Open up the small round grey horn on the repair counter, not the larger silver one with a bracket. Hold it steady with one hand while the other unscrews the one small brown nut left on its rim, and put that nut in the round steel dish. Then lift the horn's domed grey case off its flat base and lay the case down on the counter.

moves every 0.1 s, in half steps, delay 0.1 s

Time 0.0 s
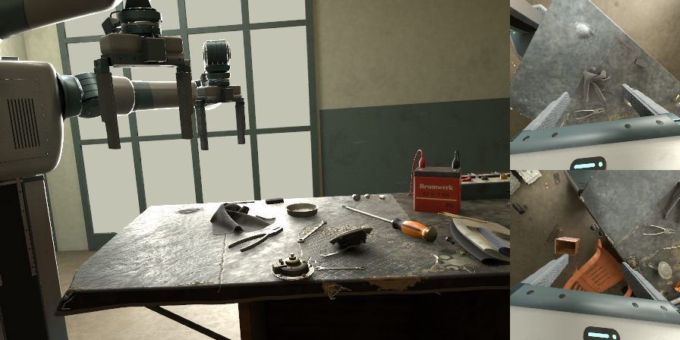C511 R455518425500600500573500568128e372470413 L473536553500600500573500568128e453495631

R496498501 L498498500
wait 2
L498498500498498500500
L500498502498496500500
L503498504496494501500
L507500503496494499500
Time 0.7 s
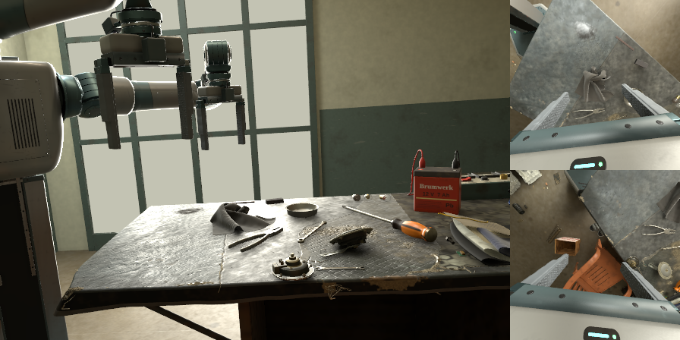C511 R455518425500600500573500568128e373470413 L474536553499600499572501569128e453495631

L509500504494492499500
L511502504494490499500
L511502506492488502500e491520506
L513504505492486502500e491524508
L515506505490486502500e489528508
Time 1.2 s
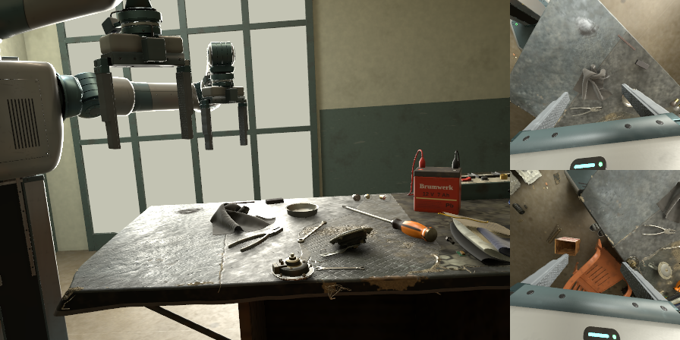C511 R455518425500600500573500568128e373470413 L476537554499600495568504573128e451497633

L517508505488484502500e488528509
L519508504488484502500e488530509
L521510504486482503500e487534507
L523512503486482503500e487536507
L525516501485480505500e487542505
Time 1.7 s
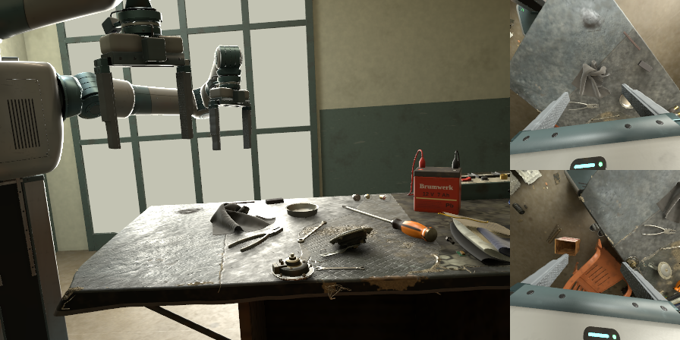C511 R455518425500600500573500568128e373470413 L480539555498599487560511580128e449503635

L526518499483480506500e486546503
L528522496481480506500e486552501
L527524494481480506500e489552496
L529528490481478506500e489558494
L528530486479478508500e491562488
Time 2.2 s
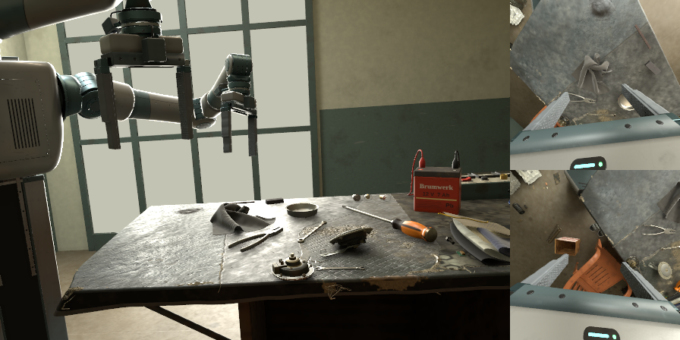C511 R455518425500600500573500568128e373470413 L486543554496597475548524585128e446512635

L528532480479478508500e492566483
L529534473477480509500e494570479
L530538465478482511500e498570472
L530540459476482511500e501572465
L531542451476484513500e506572458
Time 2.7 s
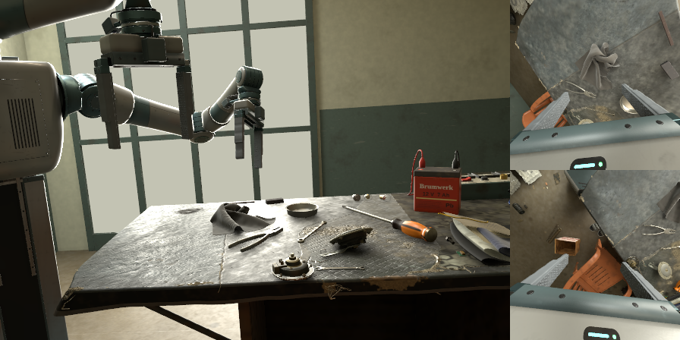C511 R455518425500600500573500568128e373470413 L492550550494592461534539586128e444525632

L531540441476484513500e506574452
L528540431476486513500e511572443
L526540419476486513500e513572434
L526538409476488513500e517570427
L524534399476490513500e522568418
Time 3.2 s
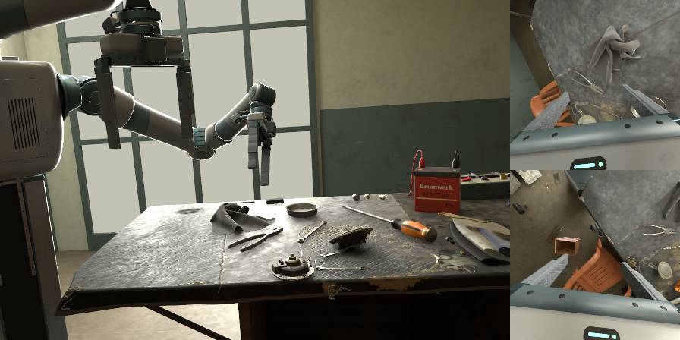C511 R455518425500600500573500568128e373469413 L498559537490584446520555581128e445539623

L522530389478494513500e524562411
L519524377478496513500e529556402
L515518366480498512500e531550395
L511510357480498512500e532544389
L509502349482500510500e535536382
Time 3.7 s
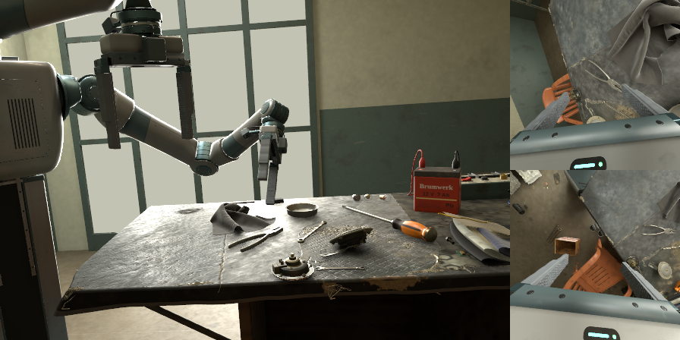C511 R455518425500600500573500568128e373469413 L503565515485574434512567573128e450551606

L504496344484502510500
L502490342485506507500
L498490345490510502500
L496494356498514498500
L498504372509518492500e544472389
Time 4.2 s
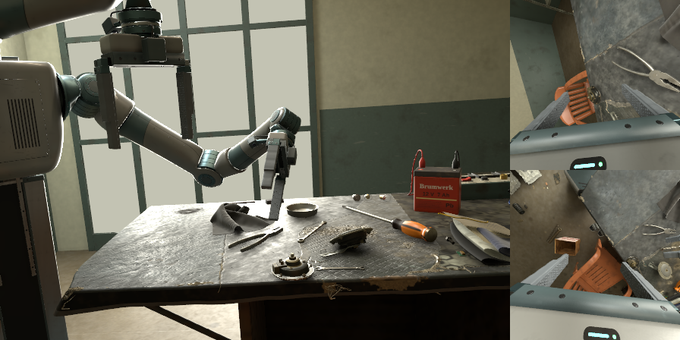C511 R455518425500600500573500568128e373469413 L504565484478566428510575566128e457556583

L499512390518522486500e546458396
L505516407523522481500e547448404
L510516420526524476500e544442409
L516512431527522474500e541438412
L520508441529522473500e539432414
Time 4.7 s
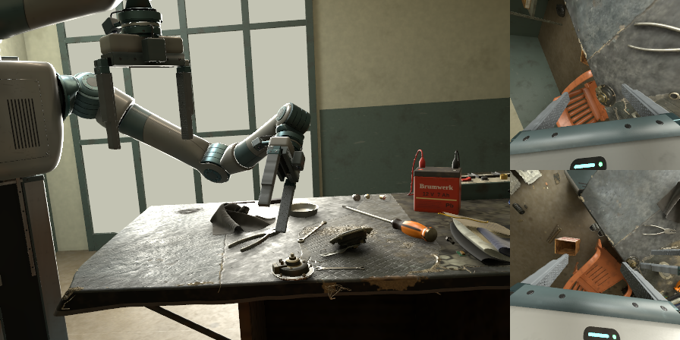C511 R455518425500600500573500568128e372469413 L505568464475577441527564572128e466549563

L524502448529520473500e536428417
L528498457531518473500e533424422
L529494461530514477500e529420424
L526496466531510481500e524422428
L523498471528504486500e520426430
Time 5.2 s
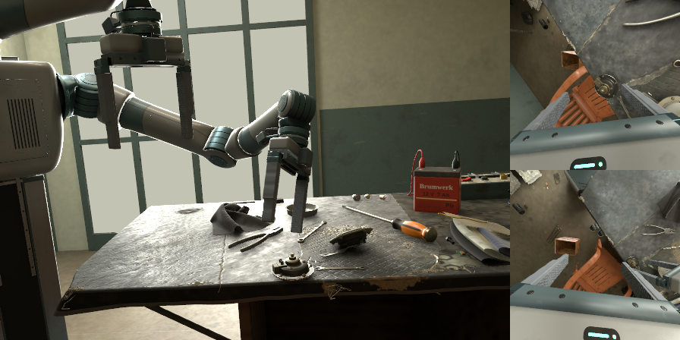C511 R455518425500600500573500568128e372469413 L510569454482590461546543578128e473535547

L522500477527498490500e516428438
L523500483525494493500e510432441
L527498490525490493500e509430445
L530494496523488491500e508434449
L535488503522486489500e505436454
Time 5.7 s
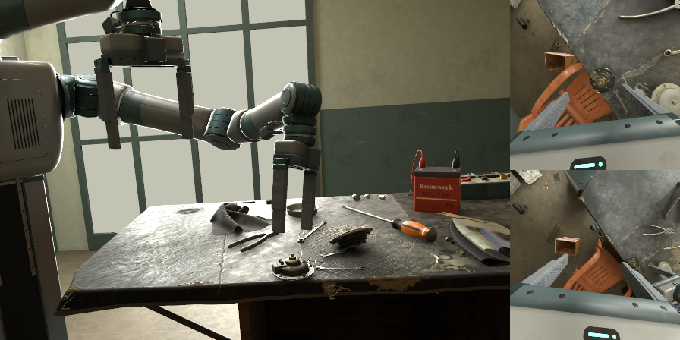C511 R455518425500600500573500568128e373469413 L515569450488597478546525585128e476521536

L540484506520486490500e501438455
L541480510518484488500e502440459
L541478512516484488500e500442461
L540476514514482489500e500444463
L537474513512482491500e496450460
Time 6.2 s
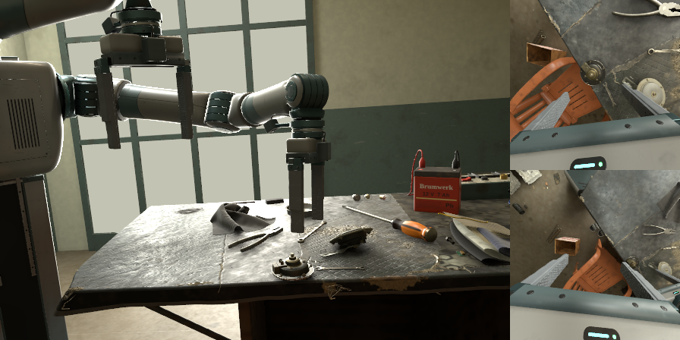C511 R455518425500600500573500568128e373469413 L524567451496599490539511592128e478509529

L533474510511480492500e494454462
L528474508509480492500e495458464
L524476507507480492500e495464466
L522476506505480493500e494466471
L522478506503480495500e492470469
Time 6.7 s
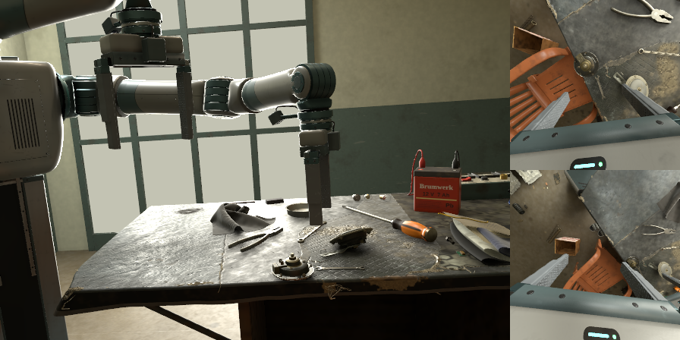C511 R455518425500600500573500568128e372469413 L530563453502600496527503596128e477500524

L519478504503482495500e490474469
L515480505503484495500e492476471
L513480503503486495500
L511482504501488496500
L509484504501492496500
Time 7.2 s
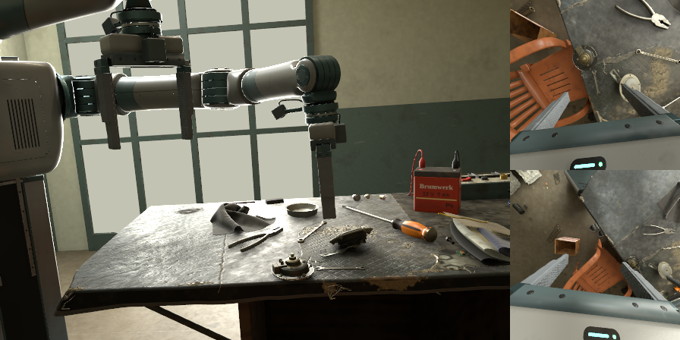C511 R455518425500600500573500568128e372469413 L534559454505600499515500599128e476494521

L505488505500494498500
L501492504500496498500
hold
hold
hold
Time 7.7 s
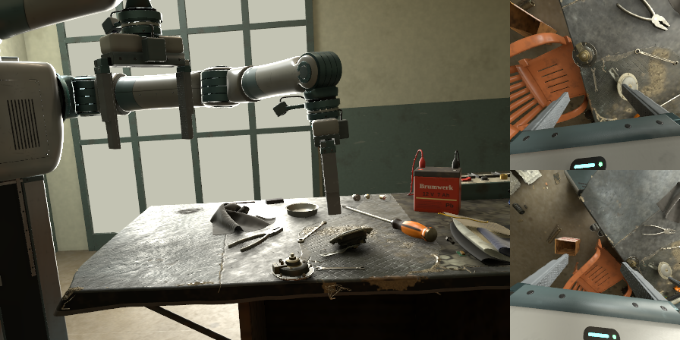C511 R455518425500600500573500568128e373469414 L536558454507600499512500599128e476493521

hold
hold
L494496501
L492494502
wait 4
R496504501 L494502501
R496516501e505520505 L496516501e495516487
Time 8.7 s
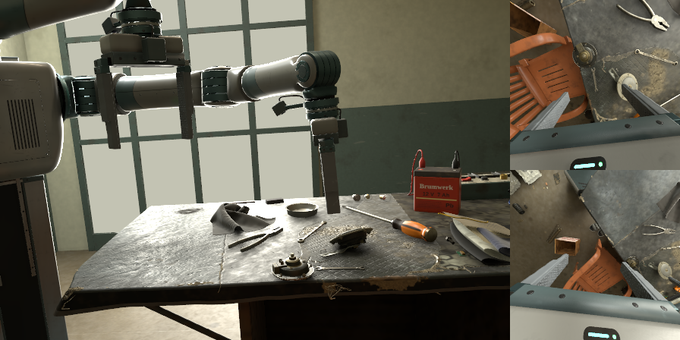C511 R455518425500600500573500568128e373469413 L536557454507600499512500599128e477493521

R496536501e505538503 L496536503e495534487
R496552501e505552503 L496552503e495548485
R498558500e505558503 L496556501e495556487
R496552501e505554503 L496550501e495552487
R496542501e506550507 L494542501e495546487
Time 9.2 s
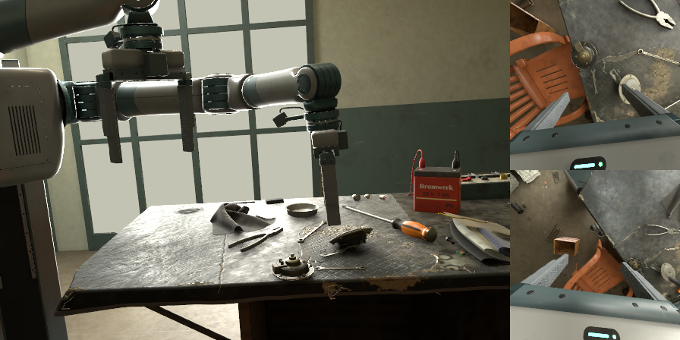C511 R455525425500600500573500568128e372476413 L536564454507600499512500599128e477498521

R494542501e503550505 L494542501e495550487
R496544501e504550507 L494542501e495552487
R496538501e506546509 L496536501e495548485
Re504534509
hold
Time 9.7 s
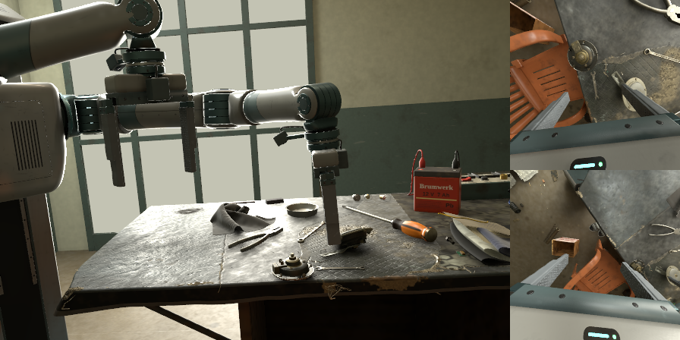C511 R455534425500600500573500568128e372485413 L535574454507600499512500599128e477508521

hold
hold
hold
hold
R503504505505510497460 L496502501500500500460
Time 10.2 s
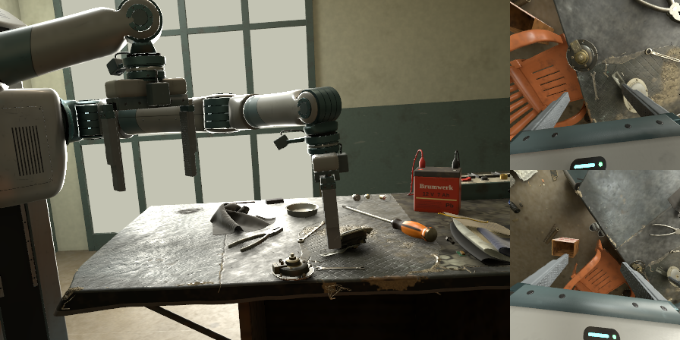C511 R455535425500600500573500568128e372487413 L535575454507600499512500599128e477510521

R511510512511520496460 L496504501500500500460
R523518520519534492460 L496506501500500500460
R532526526525546491472 L496508501500500500460
R539530531530556488500 L496508501500500500460
R544530534534560487500 L496508503500500500476
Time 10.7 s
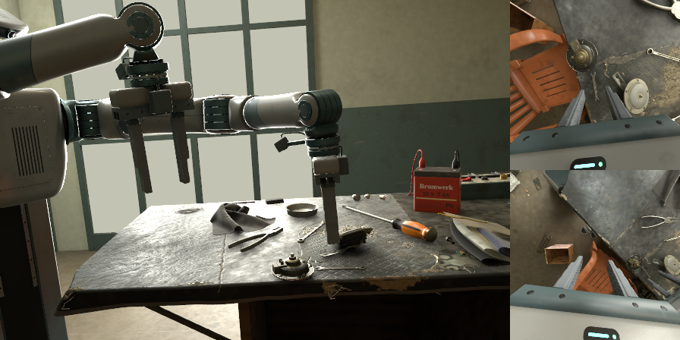C511 R459538428504599509584491553060e373490413 L535576454507600499512500599039e476510521

R546532533536562486500 L496506503
R546530533536562486500 L496508501
R548530533536562484500 L496508501
R547530531536562484500 L496510501
R547528529536564484500 L496510501
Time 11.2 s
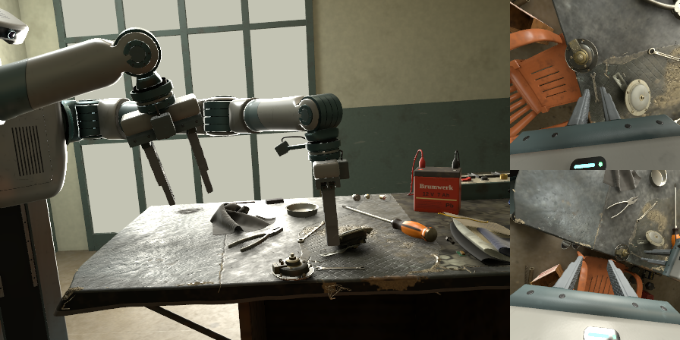C511 R469545435521594527596475511060e372499409 L536578454506600499512500599026e476511521

R547530529536564486500 L496510501
R547530529536564486500 L496512501
R549528529536562486500 L496512503
R549528529536562484500 L496512503
R548528527536562484500 L496512503502500498500
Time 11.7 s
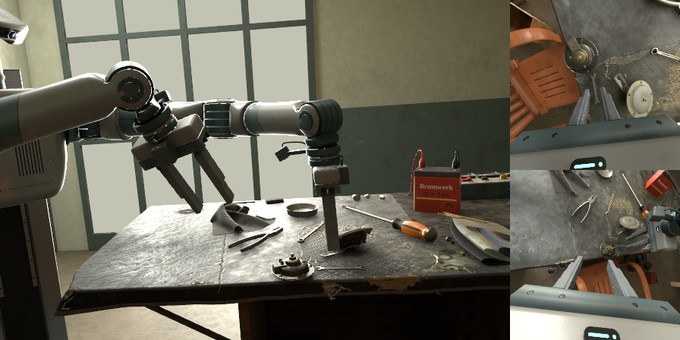C511 R479551440543584534588470464060e368511404 L536581454506600499512500599026e476513521

R548528525536562484500 L496514501
R548526525536562486500 L496514501
R548528523536564486500 L496512501
R547528521534564487500 L496510501
R545528521534564487500 L496508501
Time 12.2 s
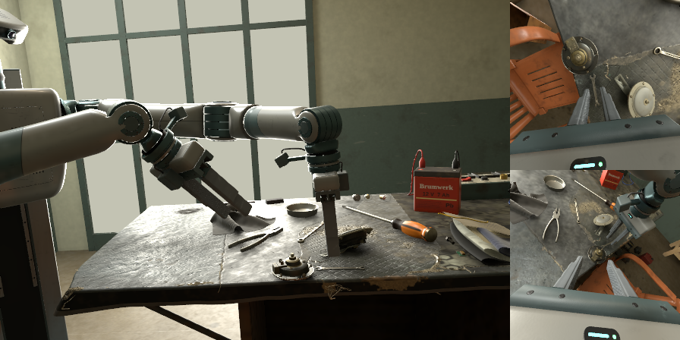C511 R489557445564571529561476425060e365522402 L536584454507600500512499599026e476515521

R545528521536562484500 L496506501
R545530521536562484500 L496504501
R549534518537560480500 L496504501
R555542517533550473500 L496504501
R556552513527540464500 L496506501
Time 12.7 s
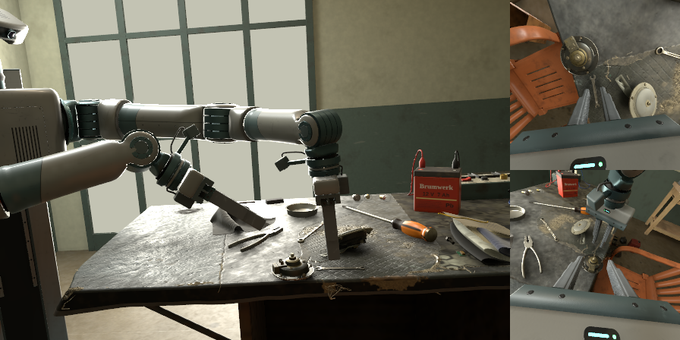C511 R498564449580559515523493403060e366533406 L536586454507600500512499599026e476516520

R549554510519524461500 L496506501
R538546506511514465500 L496506501
R523528503505506474500
R511516502
R502504500
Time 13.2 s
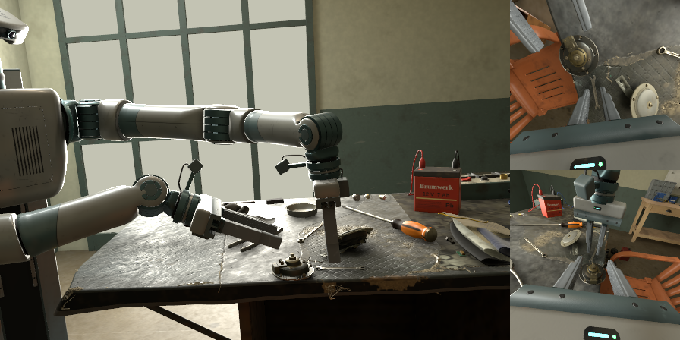C511 R507573450592539508509500400060e365554416 L536587454507600500512499599026e476516520

hold
hold
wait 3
R494496501
R494494501
hold
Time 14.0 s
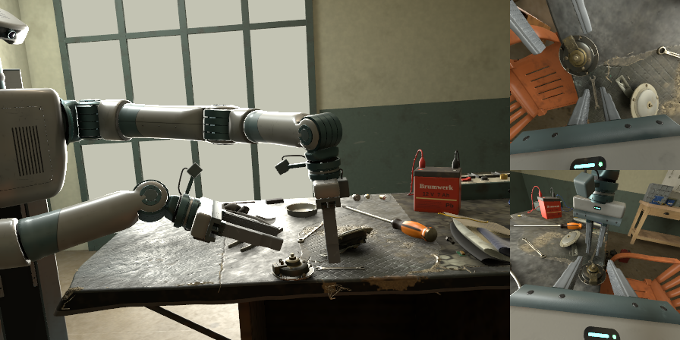C511 R507573450592538508508500400060e365556417 L536587454507600500512499599026e476517520

hold
hold
hold
R508514500 L496508501
R520530500 L494516499
R531544502 L494522499
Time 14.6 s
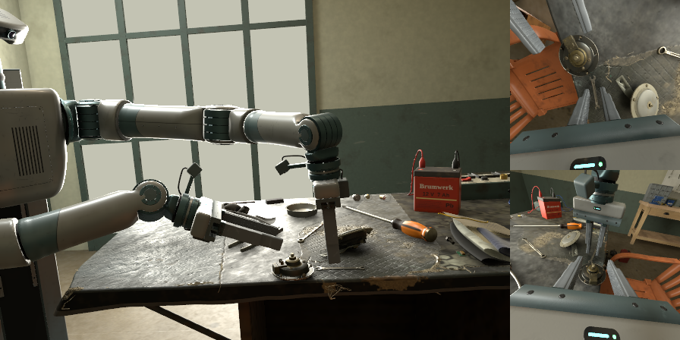C511 R508574450592538508508500400060e365556417 L536588454507600500512499599026e476517520

R533548503 L496522499
R527540504 L496516499
R521530504 L496512499
R515520503 L496510499
R513516501 L496508501
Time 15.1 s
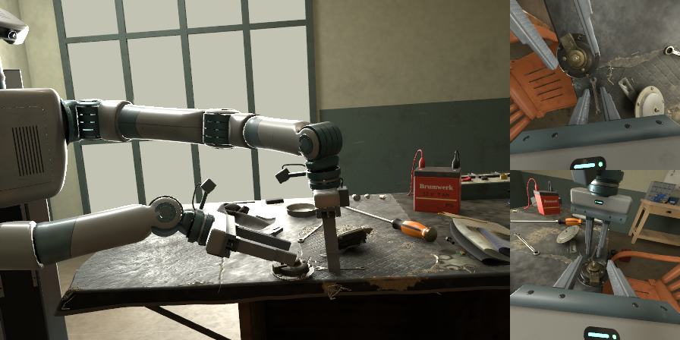C511 R514582451592538508508500400060e369557424 L535592454507600500512499599026e475519520

hold
hold
R500502498
hold
hold
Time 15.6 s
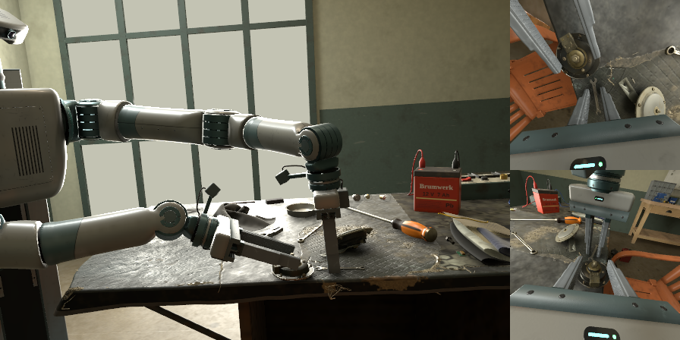C511 R516584451592538508508500400060e370557426 L535593454507600499512500599026e475519519

hold
R496496503500500500460 L496504501500500500474
R496494503500500500460
R496494503500500500460
R498496500500500500470
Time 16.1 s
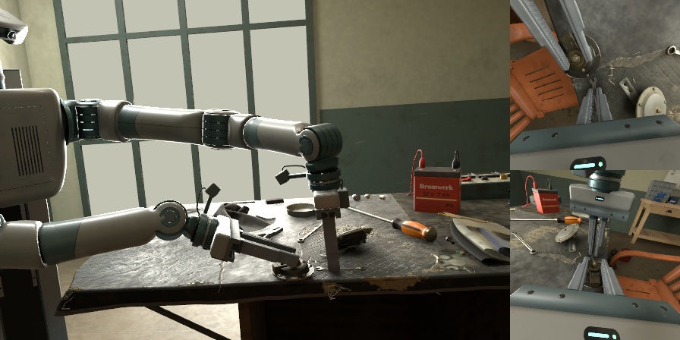C511 R515584451592538508508500400030e370557426 L535593453507600499512500599008e475520519

hold
L496500503
L496480501500504500500
L495460495500510500500
R496498501 L494454481500528500500
R494502501 L491462467500546500500
R494504501 L489478457502562500500
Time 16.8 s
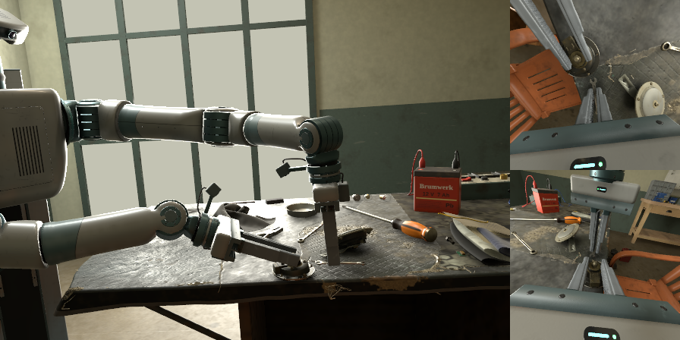C511 R516584451592538508508500400030e370557426 L535588452507600498519500598008e475518519

R496506501 L486488454502568500500
R496510501 L480494453502570498500
R496512501 L472496455500570498500e480494451
R496516501 L469498459500572498500
R496518501 L465498460500572500500
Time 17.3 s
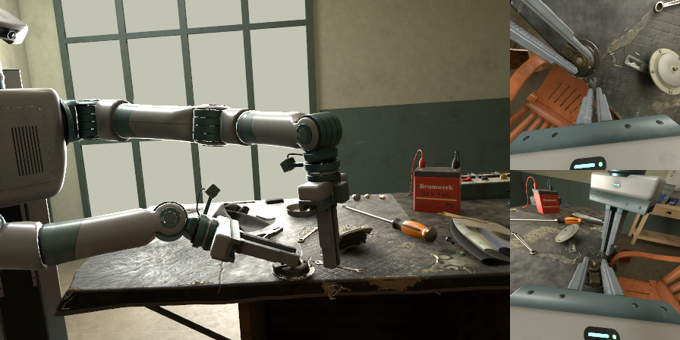C511 R516584451593537508508500400030e370558426 L532587443506600496561499580008e471516509

R496518501500500502500 L466498462500572500500
L466498464500572500500
L464500467500572500500
R496520501 L463502469500570500500
L459504472500570502500
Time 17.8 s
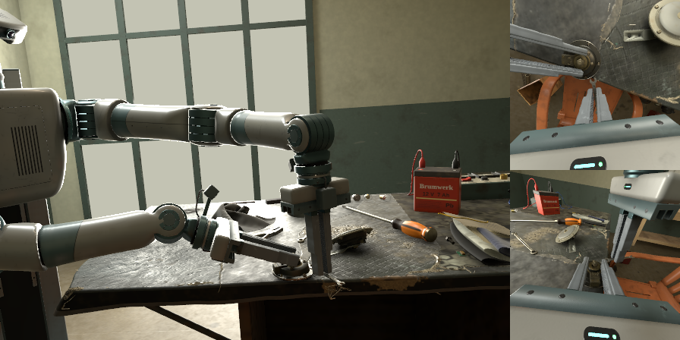C511 R516584451593535508509500400030e370558427 L526587435504600494591499542008e469516505

L458506474500568502500
L465512481500556500500
L473518487500540500500
L485516495500524500500
L489510498
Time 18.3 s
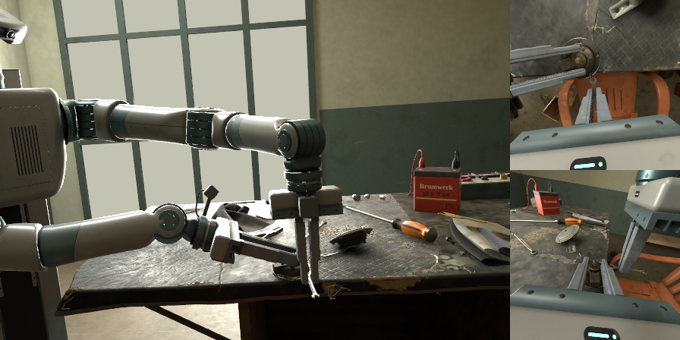C511 R516584451593535508509500400030e370558427 L520589431501600494600499504008e468518504

hold
L496500501
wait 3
L498498500
L500500500
hold
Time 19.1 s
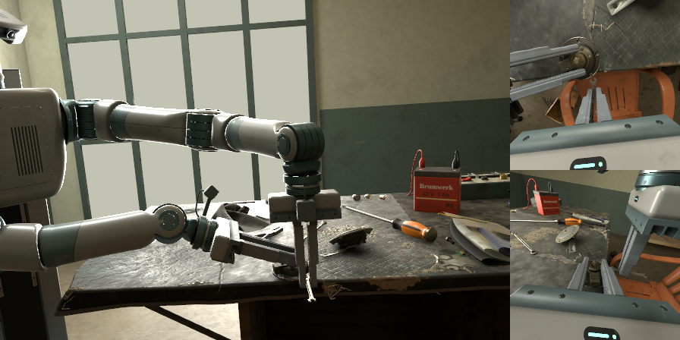C511 R516584451593535508509500400030e370559427 L519590431500600494600500501008e468518503

hold
hold
hold
L499498504500496500500
L501498506500492500500
L500498510
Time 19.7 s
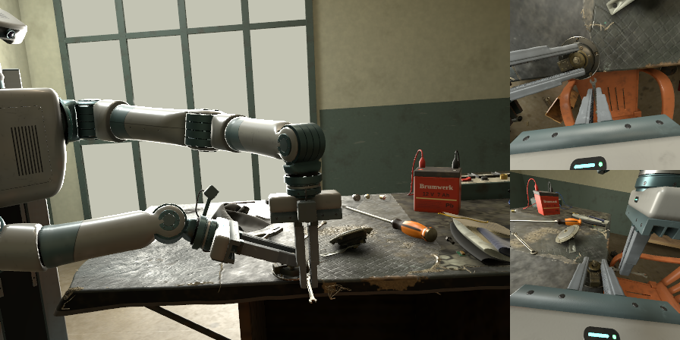C511 R516584451593535508509500400030e370559427 L520590431500600494600500501008e467519503

L498498511
L496498511
L494498511
L494498509
L494498511
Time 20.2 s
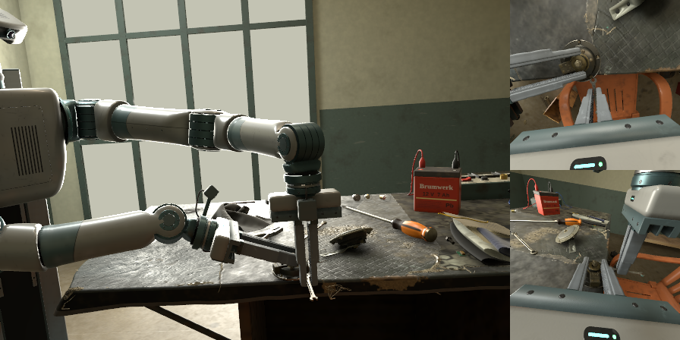C511 R516584451593535508509500400030e370559427 L520590433501600494600500504008e469519506

L496498511
L496498511e504494507
hold
hold
L498498502
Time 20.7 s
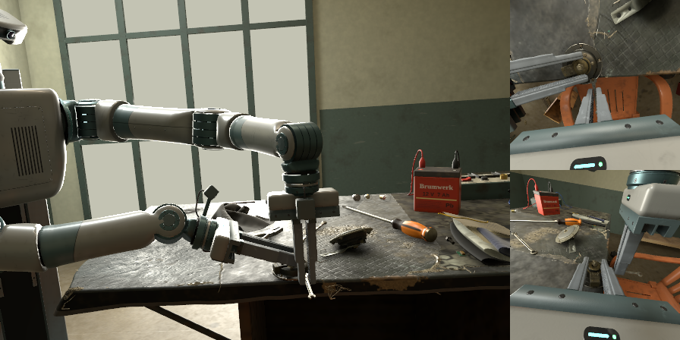C511 R516584451593535508509500400030e370559427 L519590434500600493600500504008e471518509

hold
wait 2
L500500502500494500500
L502500502500486500500
L505500503500476500500
L507500503500466500500
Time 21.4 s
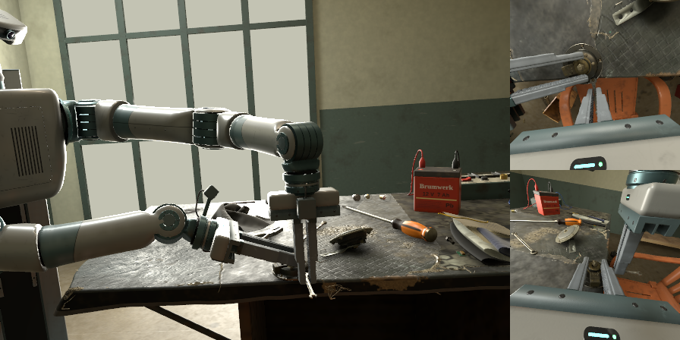C511 R516584451593535508509500400030e370559427 L519590434500600493600500508008e471518509

L509500504500460498500
L511500504500456498500
L511500506500454498500
L511500506500454500500
L509500506500454500500
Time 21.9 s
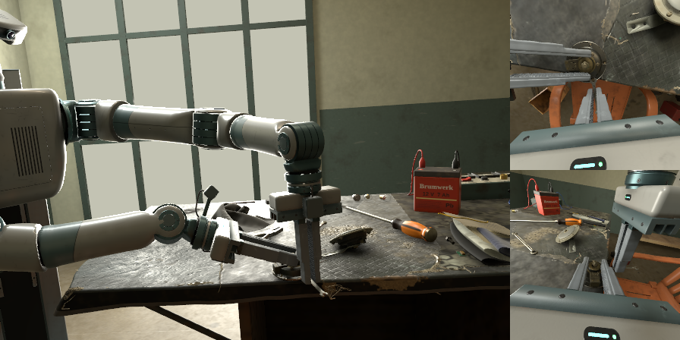C511 R516584451593535508509500400030e370559427 L521590435502600493595500533008e471518509

L510500508500456500500
L508500509500456500500
L508500509500458500500
L508500509502458500500
L506500509502458500500
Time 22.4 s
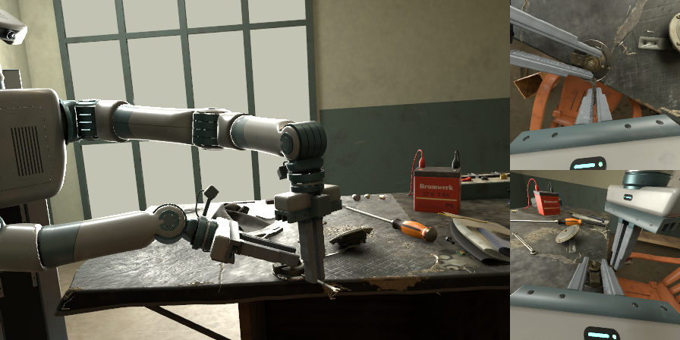C511 R516584451593535508509500400030e370559427 L524590436504600494581500559008e471518509

L506500509502464498500
L504500507500472498500
hold
L499500504500490500500
hold
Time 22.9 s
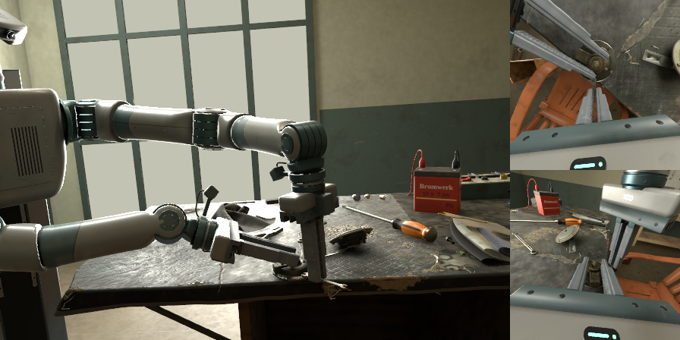C511 R516584451593535508509500400030e370559427 L525590437505600495567500574008e471519509

hold
hold
hold
L505494503500498500500
L513490505500492500500
L526484515500478500500
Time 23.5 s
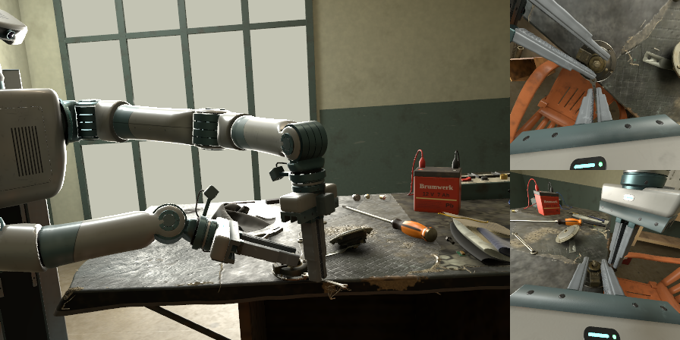C511 R516584451593535508509500400030e370559427 L525590437505600495565500576008e471519509

L537480529502464500500
L542484544502450500500
L540490553500442498500
L533500562500436498500e519496535
L524508568500438498500
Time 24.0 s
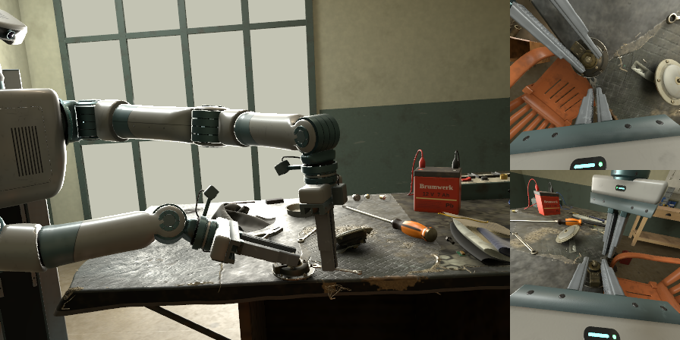C511 R516584451593535508509500400030e370559427 L532587444506600497542500591008e470517508

L515516562500448500500
R496520501 L506520550500460500500
L502524530
L499524515500488500500
hold
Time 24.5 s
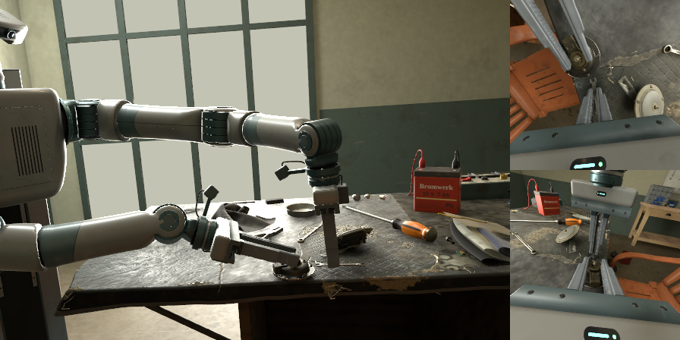C511 R516584451593535508509500400030e370558427 L535591454507600499513500599008e475518519

L498508502500498500500
hold
hold
hold
L496500499500500500510
hold
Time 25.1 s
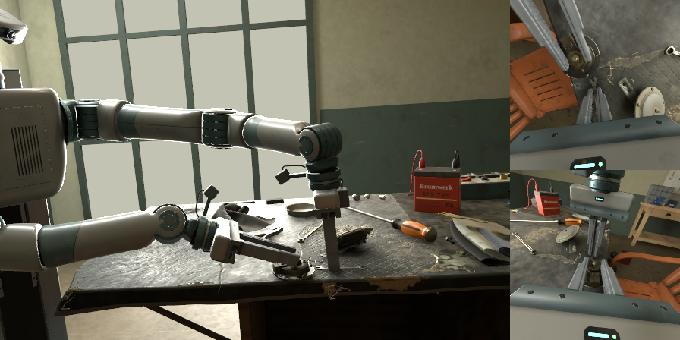C511 R516584451593535508509500400030e370558427 L535593454507600500511500599008e475519519

hold
L498498500
hold
L498492502
L498484500
L498472500
L498466500
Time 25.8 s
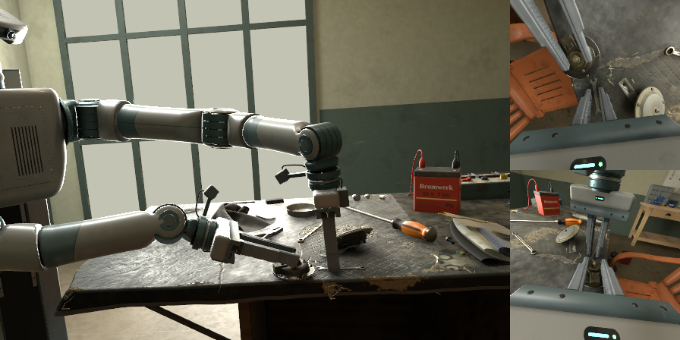C511 R516584451593535508509500400030e370559427 L535592454507600500511500599018e475519519

L498472500
hold
hold
hold
hold
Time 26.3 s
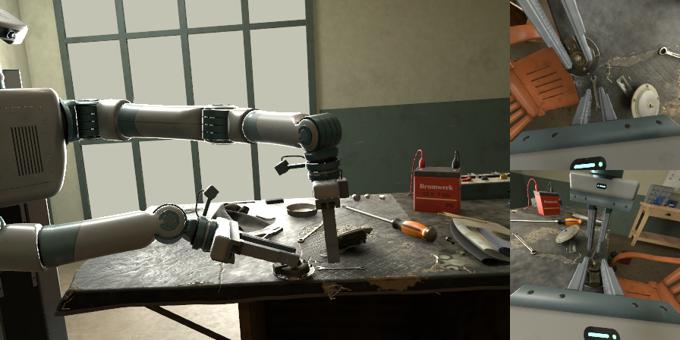C511 R516584451593535508509500400030e370559427 L535588454507600499511500599018e476517520

L492498493500518500482
L489498486500538500500
L483496475500564498500
L479496468498580498500
L476496464498590498500
L476496462498594498500e494498481
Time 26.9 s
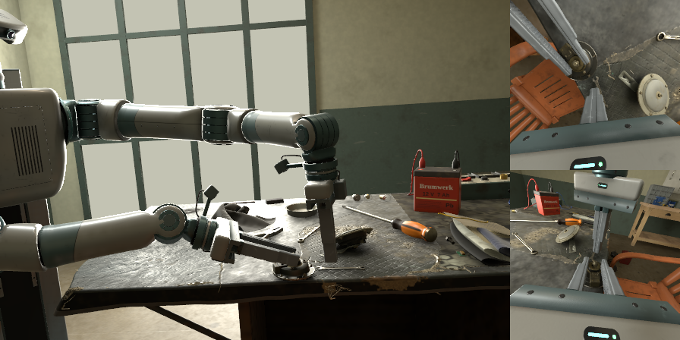C511 R516584451593535508509500400030e370559427 L533587451507600497537500593000e476517519

L476496462498596498500
L476496462498596498500
L476496464498594498500
L474500465497592496500
L473510471495580497500
